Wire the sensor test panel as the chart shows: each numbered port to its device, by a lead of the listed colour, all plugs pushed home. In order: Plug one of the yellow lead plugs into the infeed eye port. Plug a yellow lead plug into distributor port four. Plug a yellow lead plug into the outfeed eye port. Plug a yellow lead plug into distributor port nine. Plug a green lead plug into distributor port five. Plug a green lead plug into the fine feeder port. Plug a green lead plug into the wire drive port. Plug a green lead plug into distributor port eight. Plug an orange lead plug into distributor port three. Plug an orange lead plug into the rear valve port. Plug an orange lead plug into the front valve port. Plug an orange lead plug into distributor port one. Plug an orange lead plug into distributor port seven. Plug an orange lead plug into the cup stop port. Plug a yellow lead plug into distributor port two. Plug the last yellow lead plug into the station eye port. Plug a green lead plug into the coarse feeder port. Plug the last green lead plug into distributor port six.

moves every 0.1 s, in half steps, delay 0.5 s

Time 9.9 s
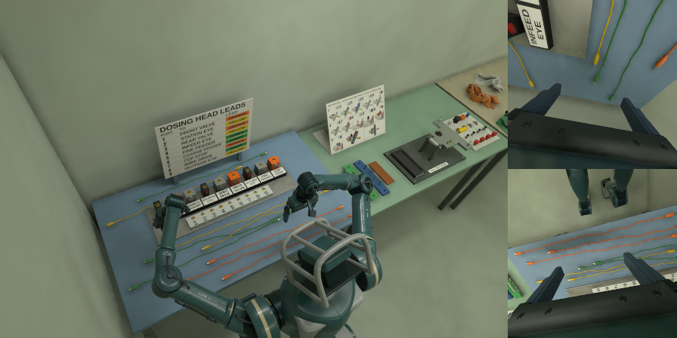C551 R563803436500600500412500452110e625782462 L423831422463591481546500411110e448780357

R497504505500506500500
R492510516499518497500
R487518534501532496500e501494498
R483528551503546492500e505488496
R483538568506560492500e505488496
R487548588509572489500e502490497
R499556603515580488500e502490497
R514560613519582486500e505490496
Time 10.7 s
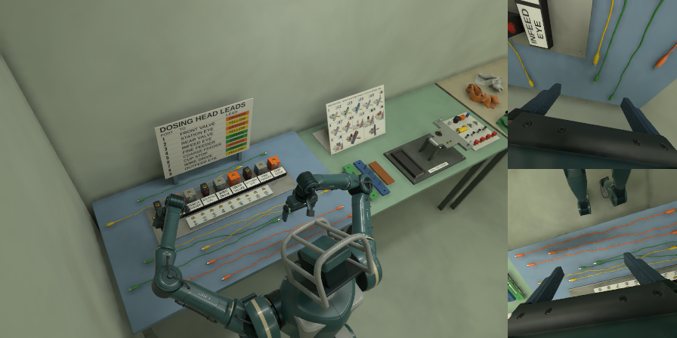C551 R562804438501600500409501458110e625782462 L423831422463591481546500411110e448780357

R529560623524584485500e505488496
R545554624529582486500e508488496
R555548619533576486500e508490496
R563538607532568488500e508490496
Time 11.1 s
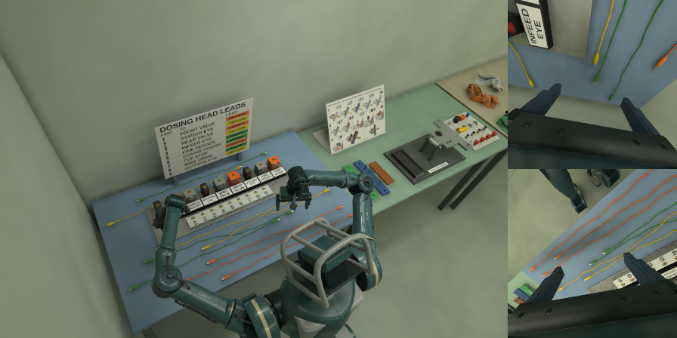C551 R559812452508600501400508499110e626780461 L423831422463591481546500411110e448780357

R563528590529556488500e508492496
R556520571526542491500e507494497
R540512548519528493500e504496498
R522504524511514498500
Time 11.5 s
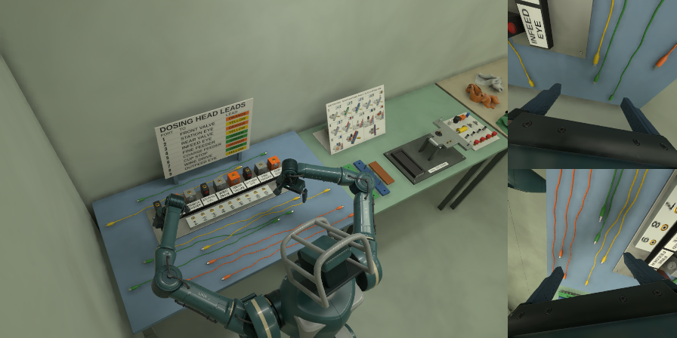C551 R564824477522597508419514558110e626778460 L423831422463591481546500411110e448780357

hold
hold
R498500499500500500500
hold
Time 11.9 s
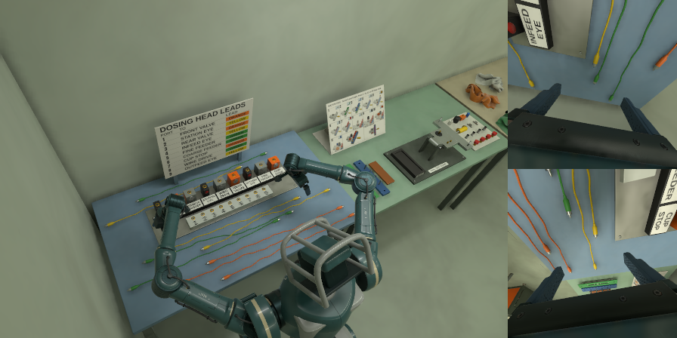C551 R577831496536592516451504587110e628776460 L423832422463591481546500411110e448780357

R500502500500500500460 L502502501500500500460
R500506500500500500460 L502506501500500500460
R500518500498500499460 L500520500500500500460
R500542500498500499460 L500542500500500500460
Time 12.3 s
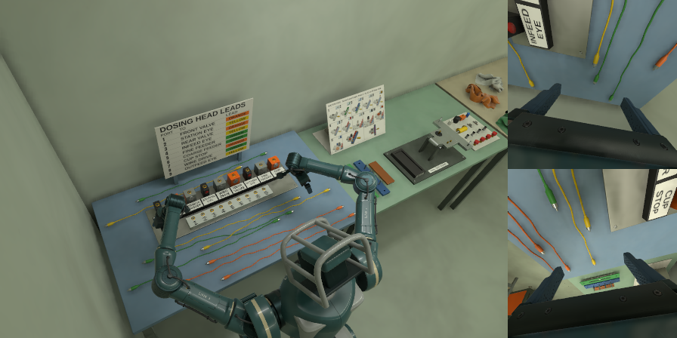C551 R580832500538591518457500590110e628776460 L423831422463591481546500411110e448780357

R498564499500500500460 L500564500500500500460
R500576500500500500460 L500578500500500500460
R500576500500500500460 L500576500500500500460
R500558500500500500460 L501558503500500500460
R501536498500500500466 L500536500502500501466
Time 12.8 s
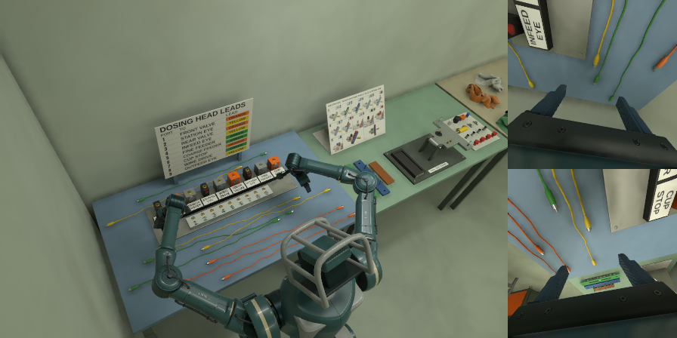C551 R580833500538591518457500590088e628777460 L424833422463591481546500411088e448781357

R501516498 L500518500
R500506500 L500508500500500500500
hold
hold
